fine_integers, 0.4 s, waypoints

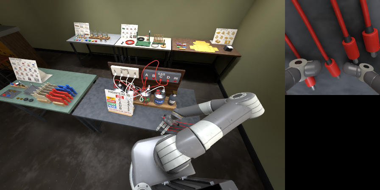R 376 -169 764, 18 16 -97, -67 74 0, 33, tips 0 -29 157, 30 125 157, 0 27 159, -30 125 157. Base. Camera 14 142 1729, 62 -12 -77, -19 -98 0
37585,-16911,76442,-10520,27156,1254,3333,0,-2939,15736,3034,12469,15704,0,2724,15940,-3034,12477,15697,0,0,0

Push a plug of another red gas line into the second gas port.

37574,-16971,76097,-10510,27191,1317,2045,0,-2339,15762,3034,12484,15710,0,1963,16017,-3034,12453,15709,4,0,-3
